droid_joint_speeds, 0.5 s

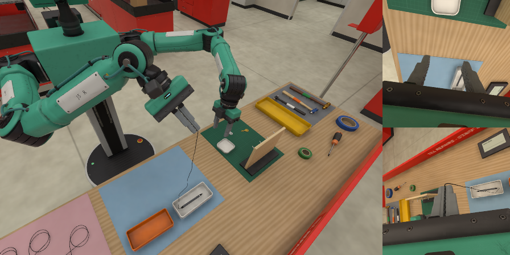R joints 94 2 -56 65 57 -83 66, 766 102 429, 61 36 -71, 0 -89 -45, 1. L joints 103 53 -103 86 -76 78 -59, 672 340 183, 10 -18 -98, 100 0 10, 57. Torso joints 634. Camera 1012 -111 779, -52 44 -73, 60 80 5

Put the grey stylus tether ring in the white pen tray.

[0.04, -0.11, 0.00, -0.19, -0.01, 0.06, -0.06, 0.97, 0.00, 0.01, 0.00, 0.01, 0.00, 0.00, 0.00, 0.45, -0.002]
